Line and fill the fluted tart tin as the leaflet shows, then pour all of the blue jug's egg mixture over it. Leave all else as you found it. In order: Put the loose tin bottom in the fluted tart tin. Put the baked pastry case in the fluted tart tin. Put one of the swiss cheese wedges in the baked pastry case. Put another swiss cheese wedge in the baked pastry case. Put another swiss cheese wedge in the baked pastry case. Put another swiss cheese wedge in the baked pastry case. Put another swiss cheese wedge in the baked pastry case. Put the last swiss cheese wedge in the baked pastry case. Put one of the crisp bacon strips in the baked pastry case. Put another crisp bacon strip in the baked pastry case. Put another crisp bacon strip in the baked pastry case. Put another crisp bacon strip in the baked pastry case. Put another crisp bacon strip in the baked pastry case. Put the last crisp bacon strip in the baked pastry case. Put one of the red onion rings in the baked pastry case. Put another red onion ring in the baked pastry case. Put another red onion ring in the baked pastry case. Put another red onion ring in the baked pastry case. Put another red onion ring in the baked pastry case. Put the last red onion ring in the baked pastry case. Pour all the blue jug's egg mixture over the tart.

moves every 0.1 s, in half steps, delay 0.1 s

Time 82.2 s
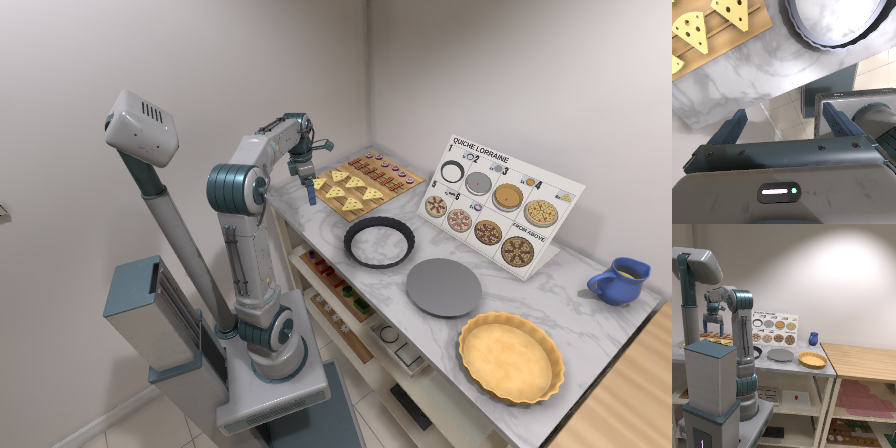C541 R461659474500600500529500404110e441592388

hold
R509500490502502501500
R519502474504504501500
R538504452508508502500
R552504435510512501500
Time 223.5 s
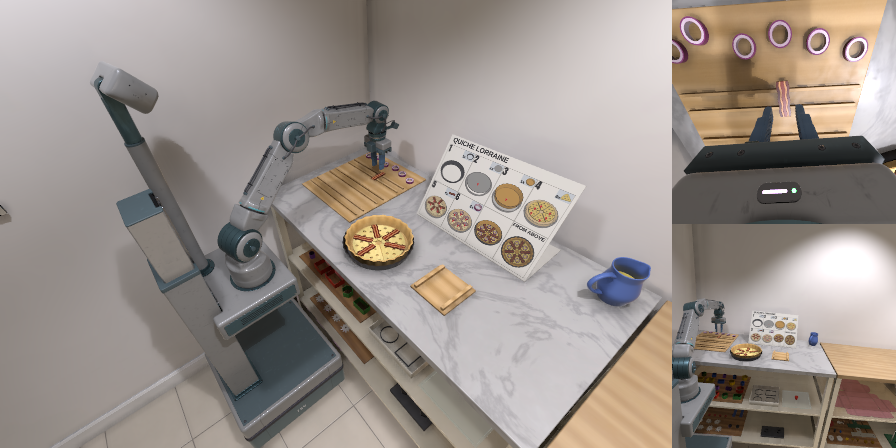C541 R525690553500600500560499420032e450624506

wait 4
R502500499
hold
hold
hold
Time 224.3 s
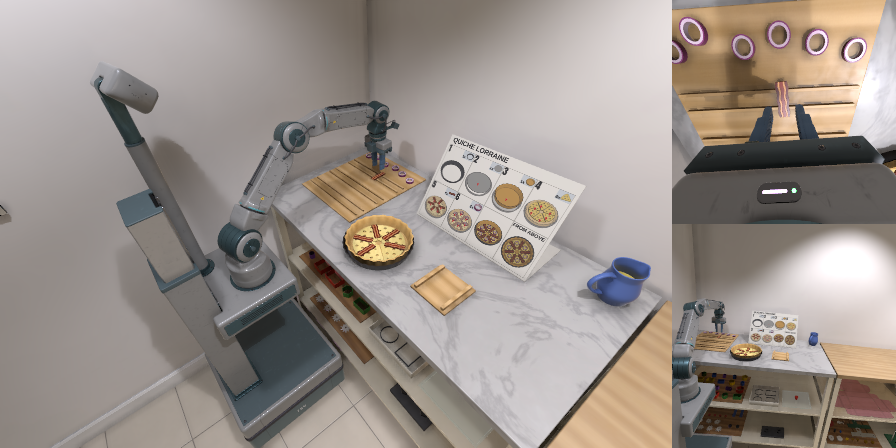C541 R525690553500600500560500420032e450624506

R498516501
R499534502
R499546502
R500542500
R499534498
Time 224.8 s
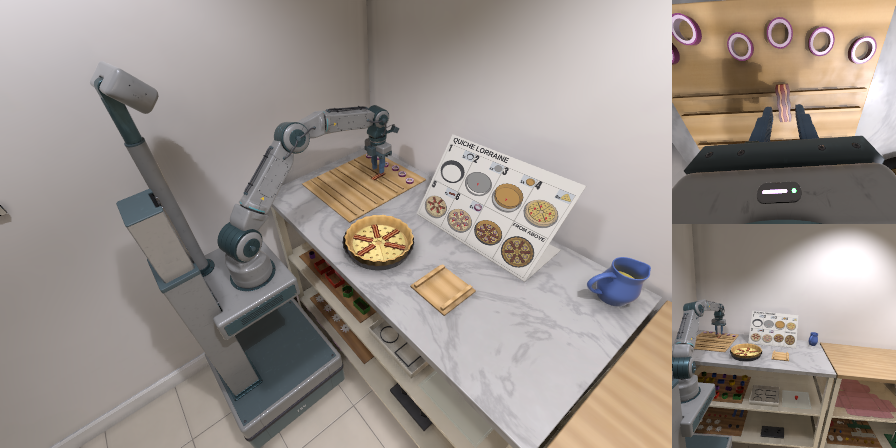C541 R525696553500600500560500420032e450625507

R501526498
R500516500
hold
hold
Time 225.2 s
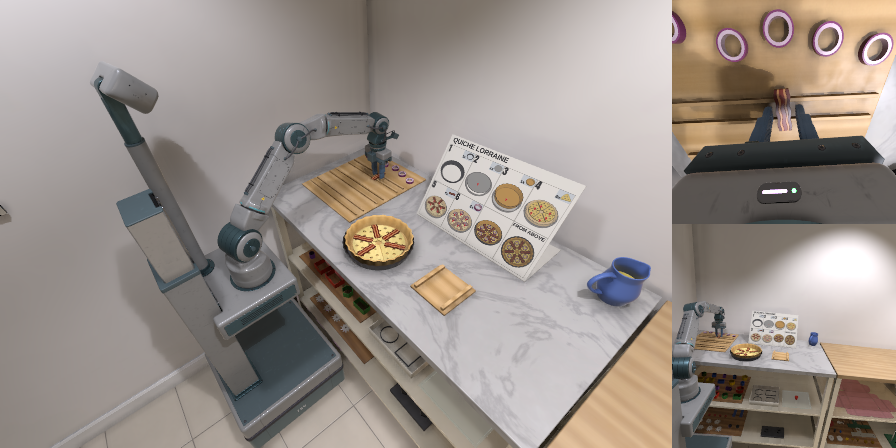C541 R525701553500600500560500420032e450626508

R501498498500500500486
hold
hold
R500500500
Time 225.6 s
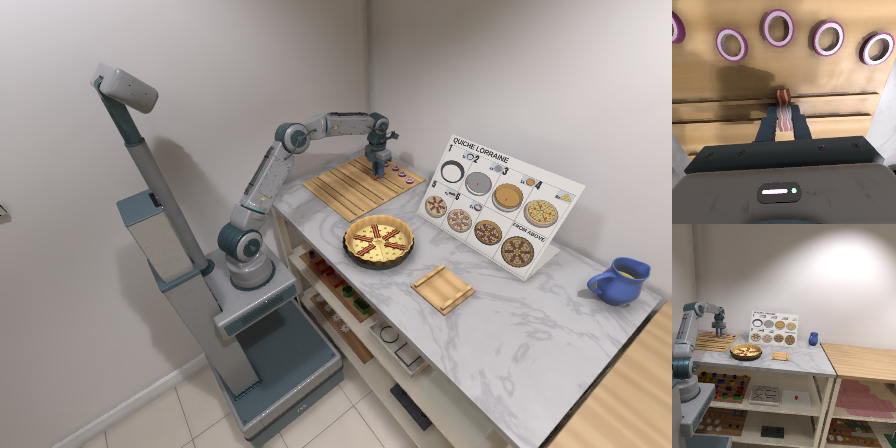C541 R525701553500600500560500420021e450626508

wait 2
R501478498
R499458489500496500500
R498452462500490500500
R494464430500482500500
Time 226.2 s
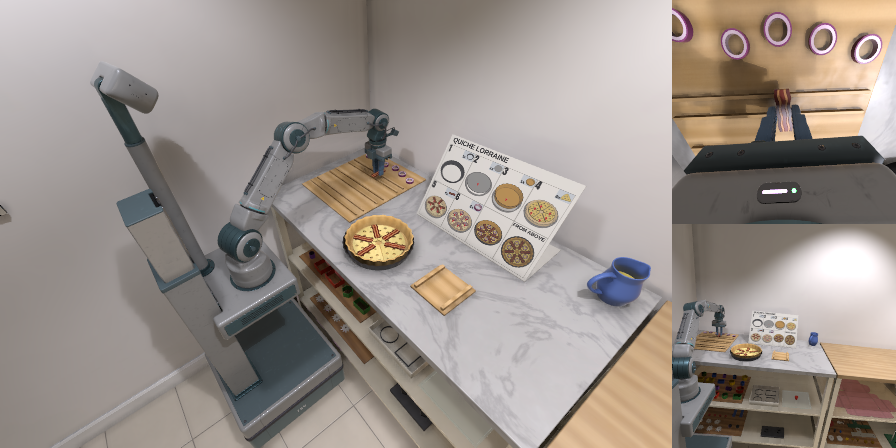C541 R525696552501600500562500421021e450625507

R494478405500476500500
R491484392500472500500
R493488386499470502500
R491488386499470502500
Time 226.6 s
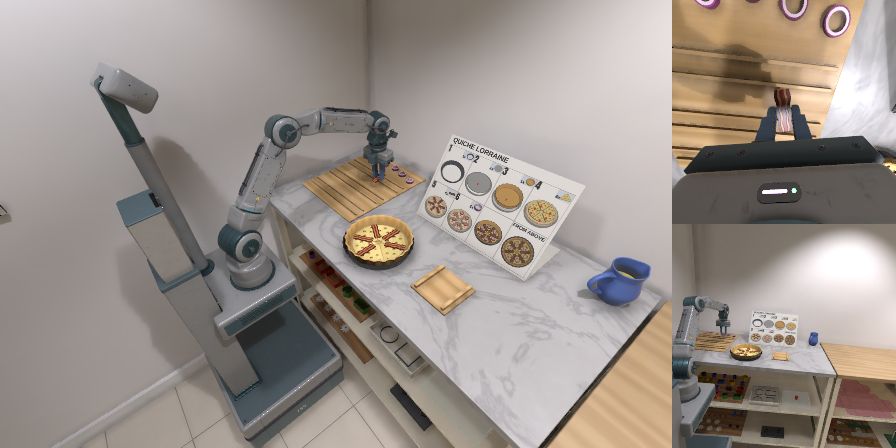C541 R523692533501600500574500433021e446614497

R493490386500470500500
R491490386500470500500e477464446
R493492384500472500500
R493494386500472500500
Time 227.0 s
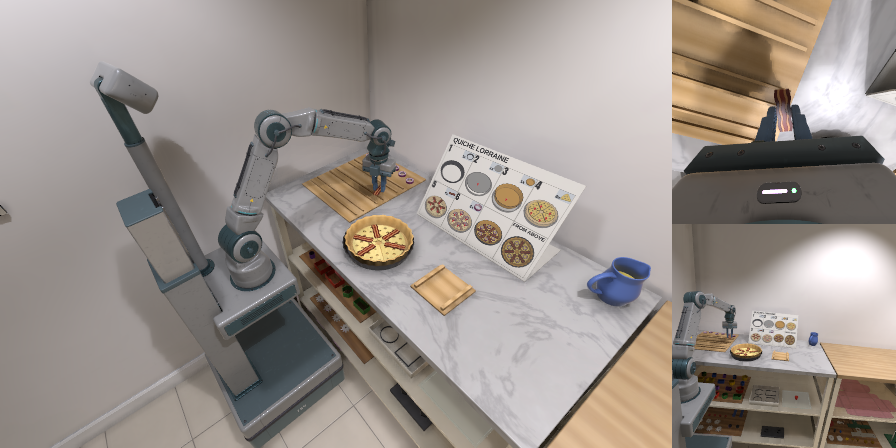C541 R522689510500600500587500450021e442606484

R493496386500470500500
R491498386500470500500
R493500386498470499500
R493502386498470499500
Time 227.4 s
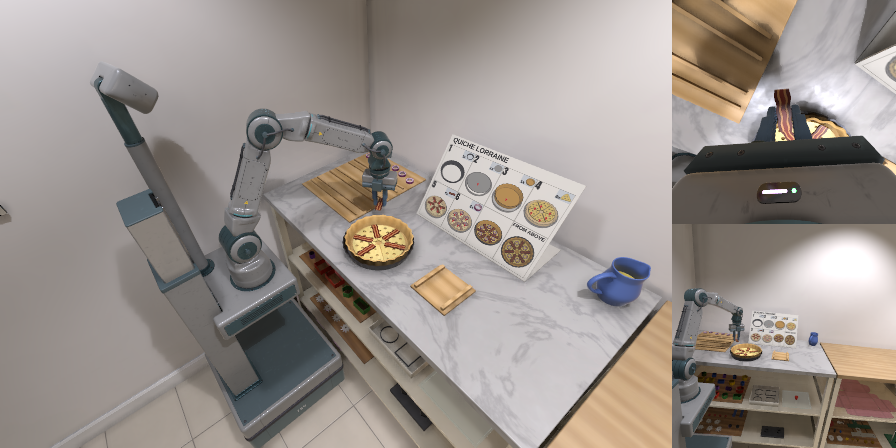C541 R520689487500600501595500469021e438600473

R493504386500470500500
R493506386500472500500
R491506386500472500500
R492506390498472499500
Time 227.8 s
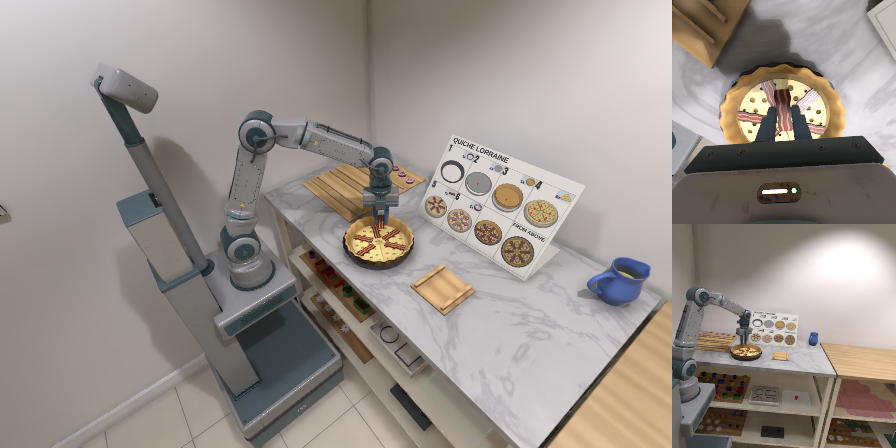C541 R519690464500600500599500489021e437598465

R494506399498474499500
R493506415500478500500
R496504437500484500500
R497502458500488500500
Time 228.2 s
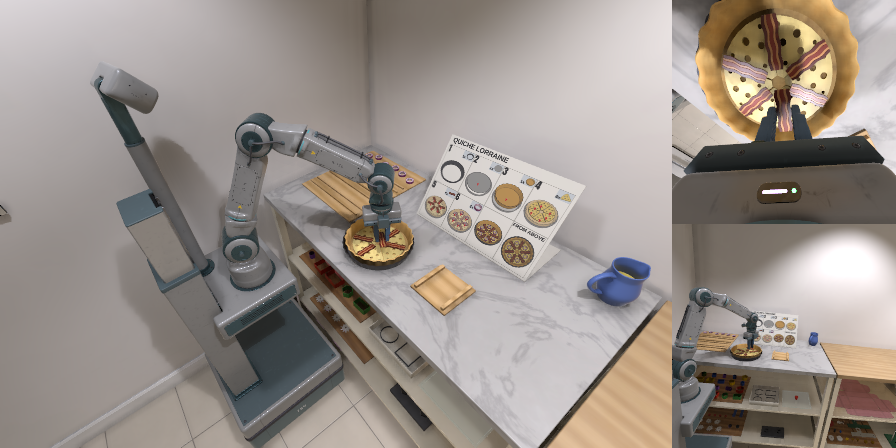C541 R517691444500600500600500506021e437597458

R499502479
hold
hold
hold
hold
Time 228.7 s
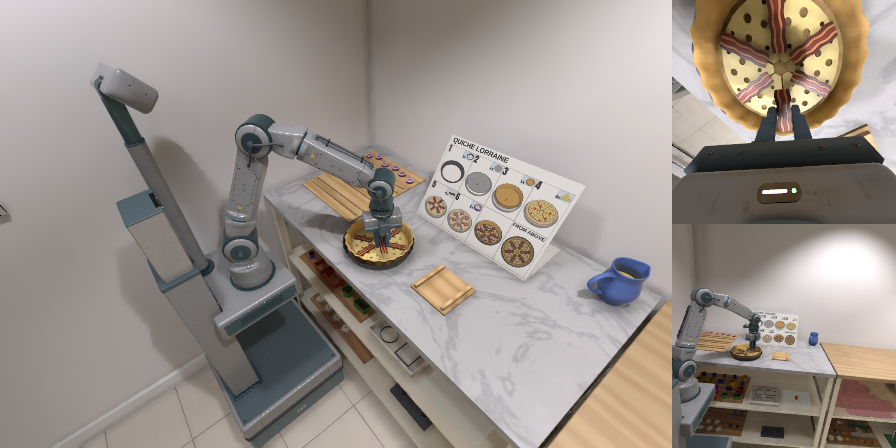C541 R517691440500600500600500510021e437598457

R500516500
R500532500
R500540500
R500534500
R499528502
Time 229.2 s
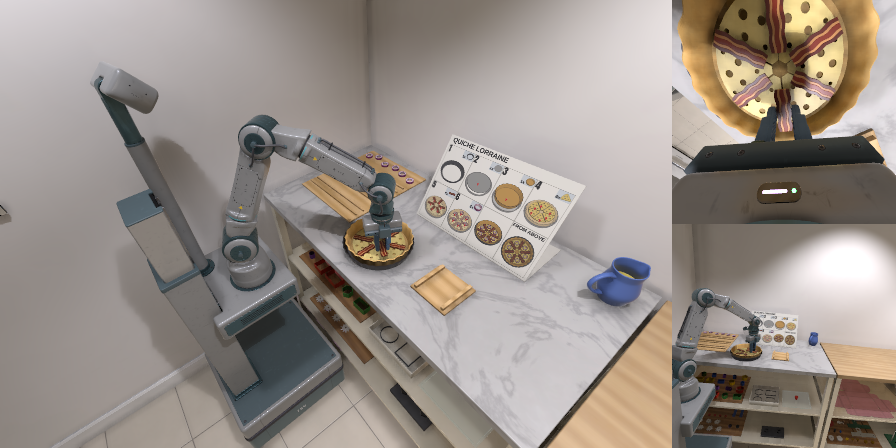C541 R517696440500600500600500510021e439598457

R500522500
R500514500
R500506500500500500505
hold
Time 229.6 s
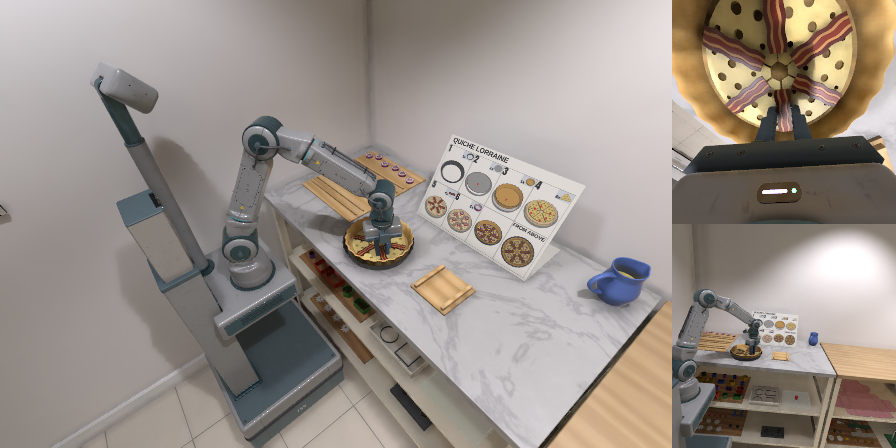C541 R517701440500600500600500510021e441599457

hold
hold
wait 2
R500474500
R502450507501502498500
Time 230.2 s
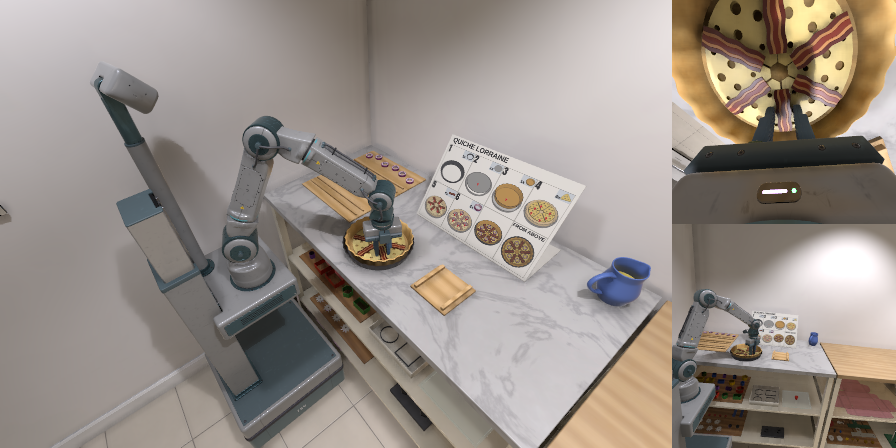C541 R517701440500600500600500510026e442599457

R509440527501508498500
R519452555502512501518
R531468585504520501500
R539480603504524499500
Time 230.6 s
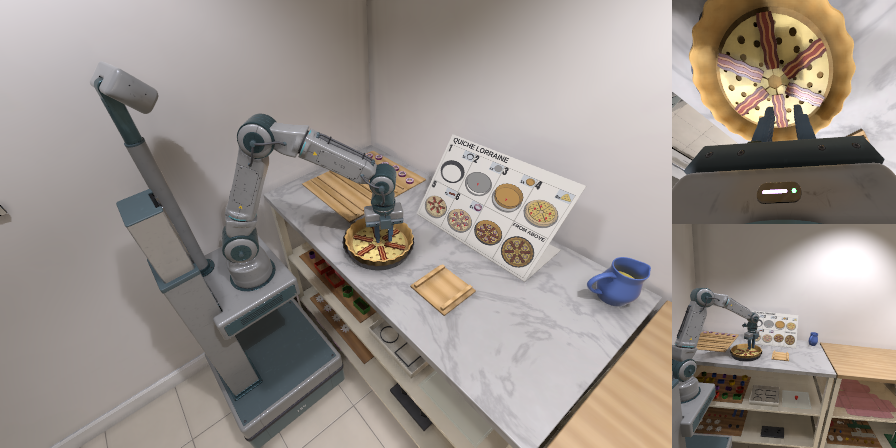C541 R520690448500600501600500504042e438598458

R543490613504528499500e526516544
R543492613504528501500e529520547
R542494615506528500500e529522547
R542494615506526500500
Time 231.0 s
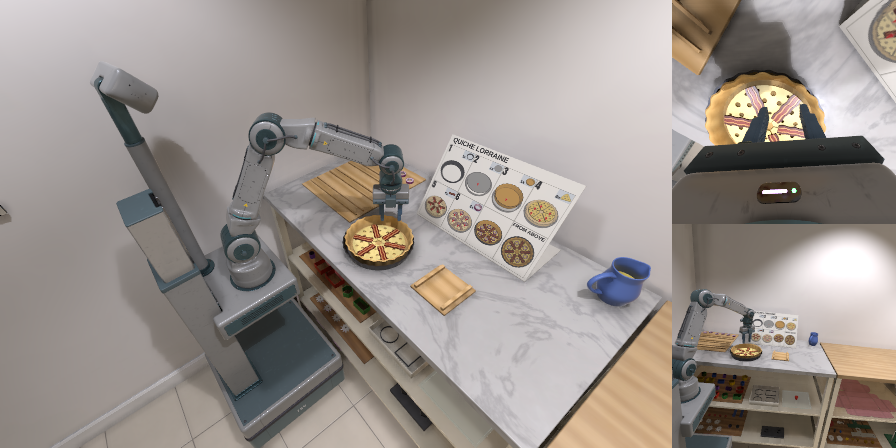C541 R528688470501600504599500484044e443601466

R544496615505528497500
R544498613504528499500
R542502615505528497500
R543504613505526497500
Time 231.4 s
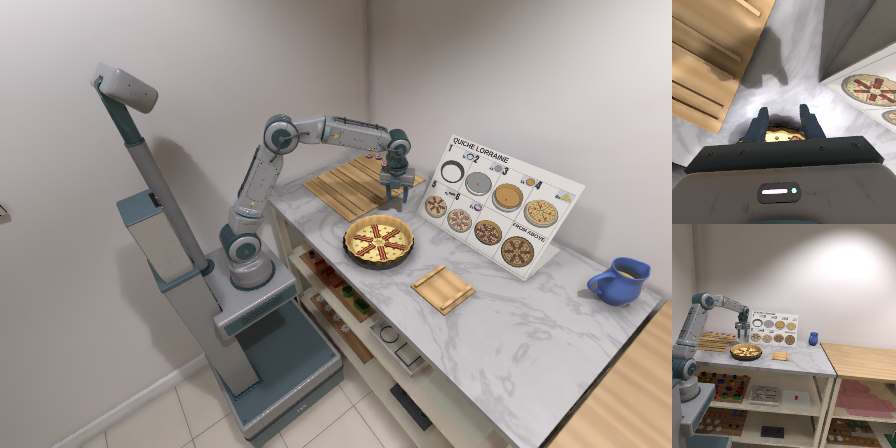C541 R537687493503600507594499466044e449607475

R544506615505526497500
R544506613505528497500
R544510613505528497500
R543510613505528497500
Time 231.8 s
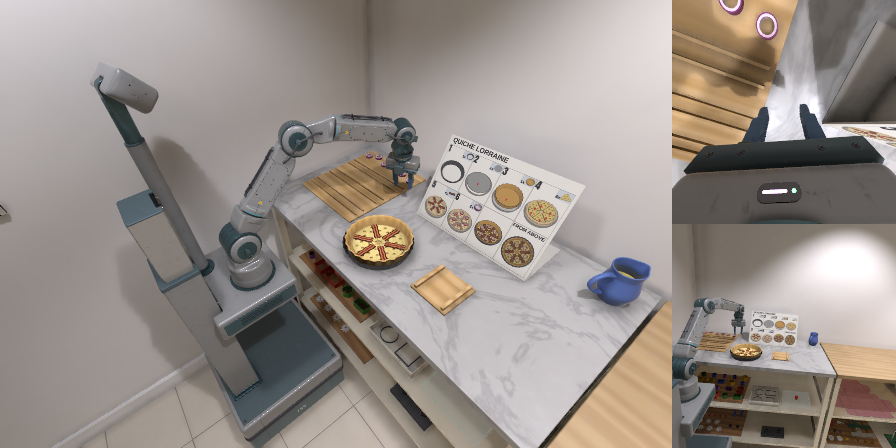C541 R546689516506599509585499448044e457616486

R541510604505524497500
R536510590505522497500
R526506567505516497500
R517504544502510499500
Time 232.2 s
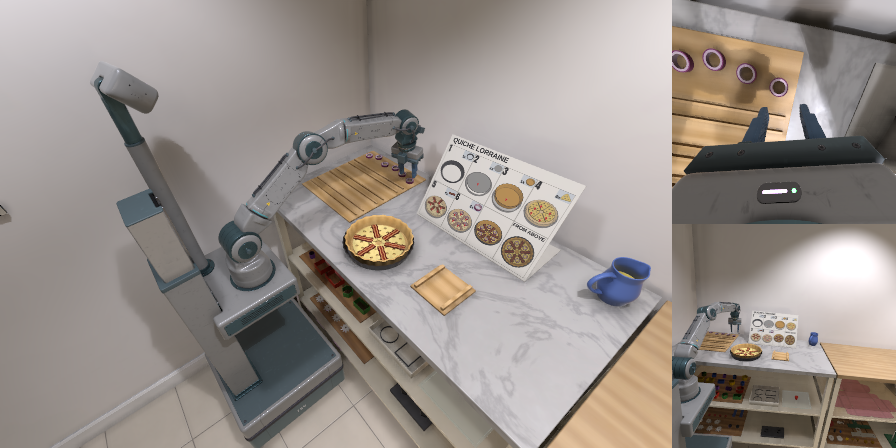C541 R553691536509599510576499435044e465630496

R508502523502506499500
hold
R500500500
hold
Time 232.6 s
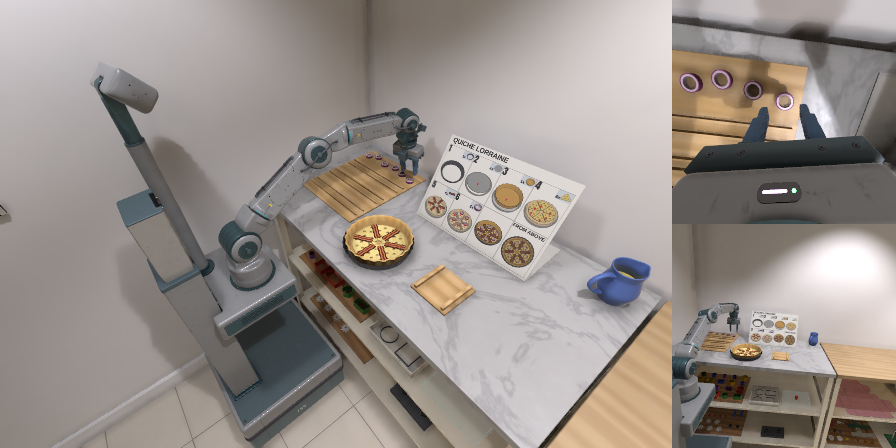C541 R555691540510599511573500432044e468636498

hold
R504518501
R506534502
R507546504
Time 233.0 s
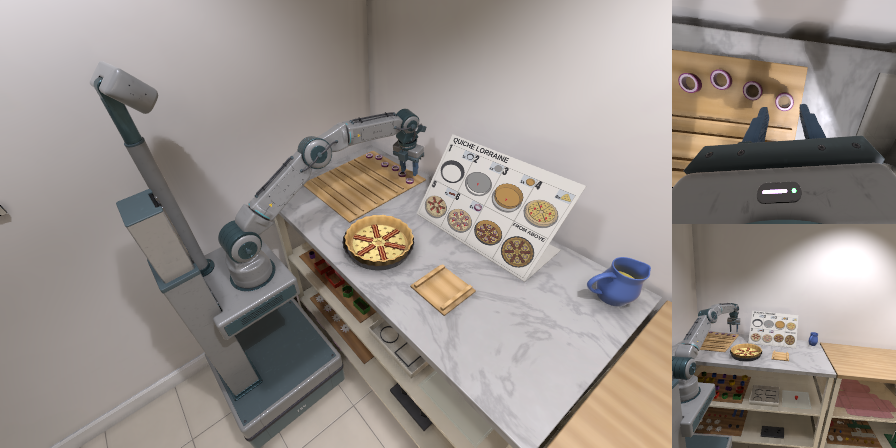C541 R555693541511599511573500432044e468636498

R505540503
R505532503
R503526503
R502516501
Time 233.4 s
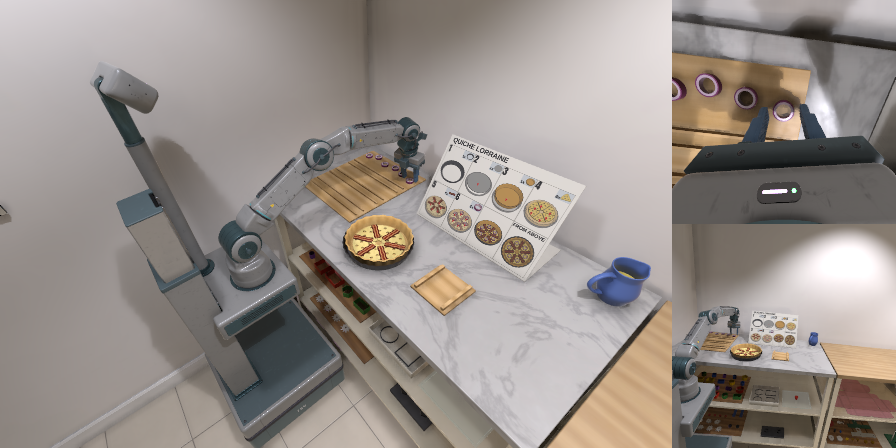C541 R556701541510599511573500432044e469638499

hold
hold
hold
R500500500500500500485
hold
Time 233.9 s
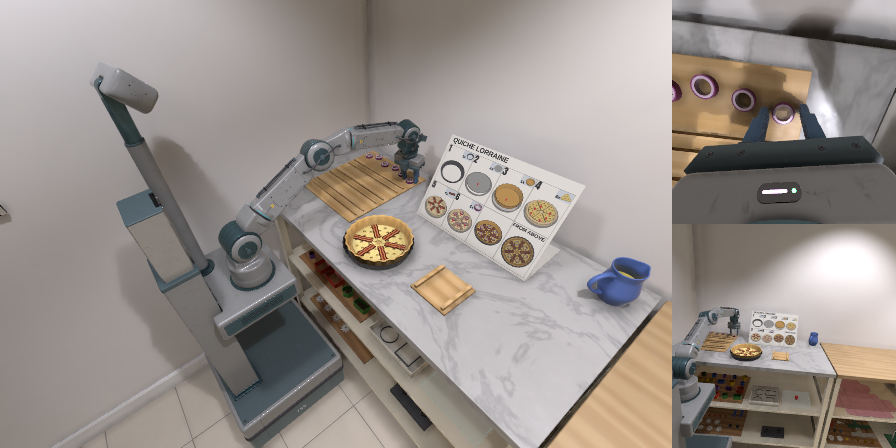C541 R556702541511599511573500432044e469639499

hold
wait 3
R499478498
R494458492
R479450470500502500500e471454492
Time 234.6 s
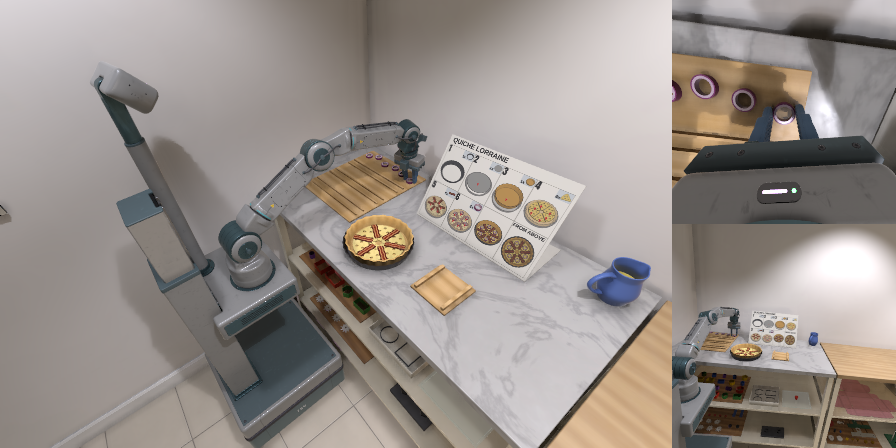C541 R556701541510599511573500432032e469639499

R463462445500504500500
R448470424500506500500
R440478414499506502500
R438486407499506502500
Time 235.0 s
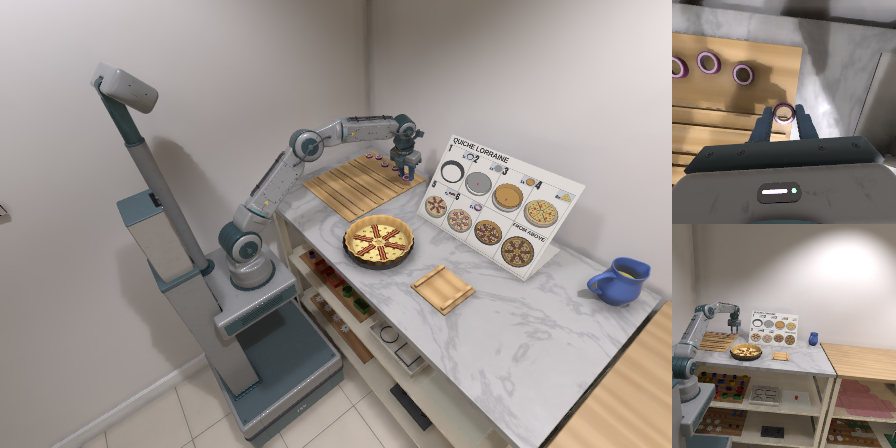C541 R550693532511599511572500430032e461625496

R438490407498506501500
R438490407498506499500
R437492409500506500500
R437494409499506502500
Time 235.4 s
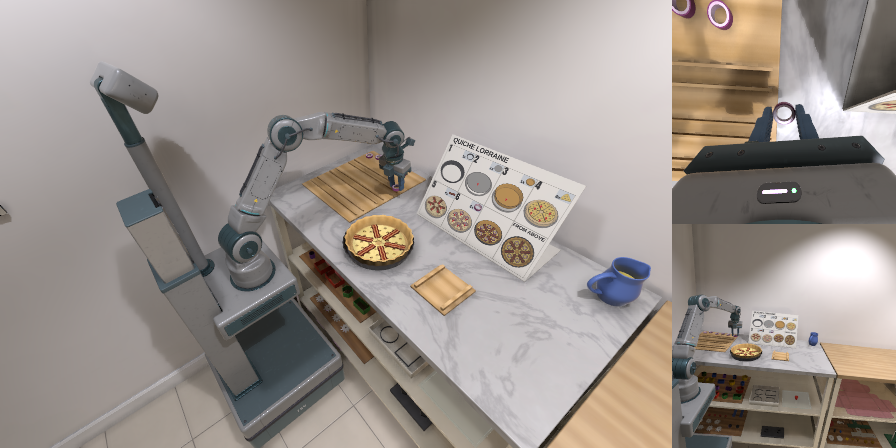C541 R538690513512599510569499427032e448610486

R438494407499506502500
R437496409499506502500
R437498409500506500500
R437500409499506502500
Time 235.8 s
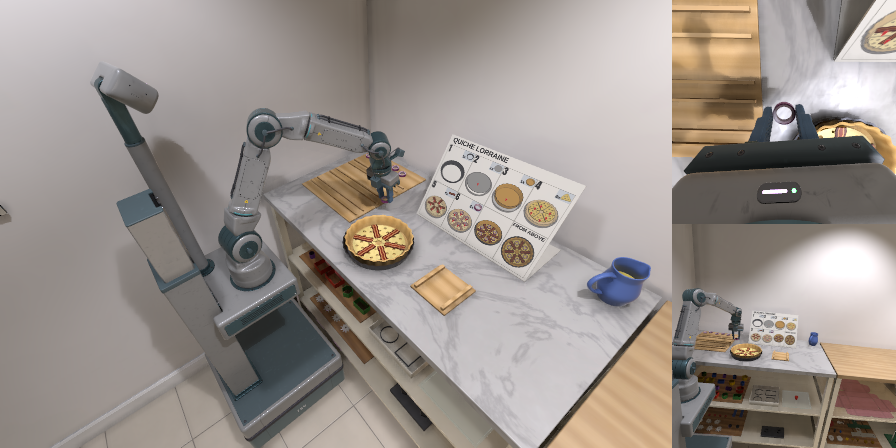C541 R525689495512599510566500424032e436600475

R439502409499506502500
R442504414499506502500
R448506422498506499500
R460504442
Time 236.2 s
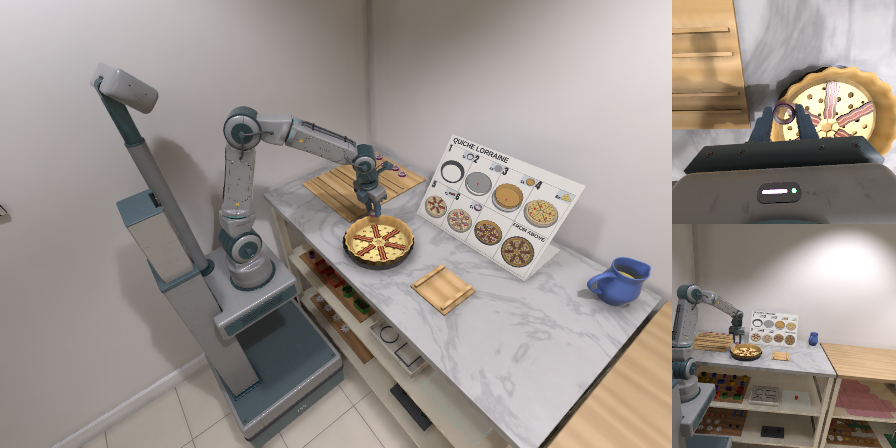C541 R513689477512599510562500422032e426594465

R473502460500502500500
R487500480499502502500
hold
R500500500
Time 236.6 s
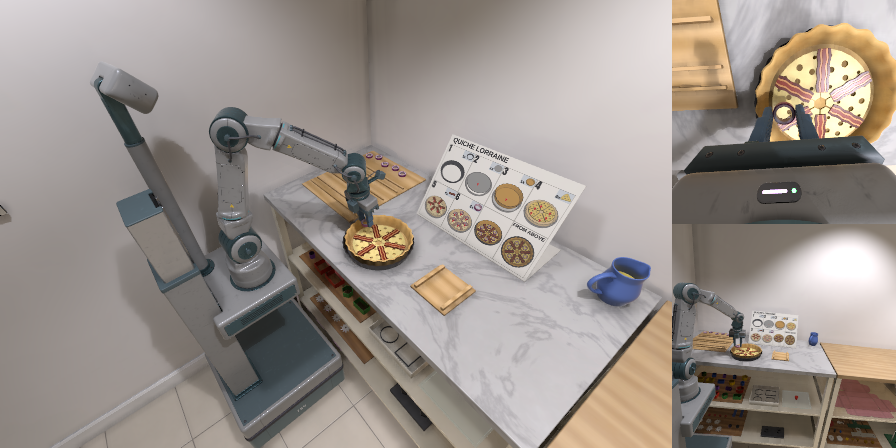C541 R507690468512599509561500420032e420592460

hold
hold
R501516502
R501532502
R501540502
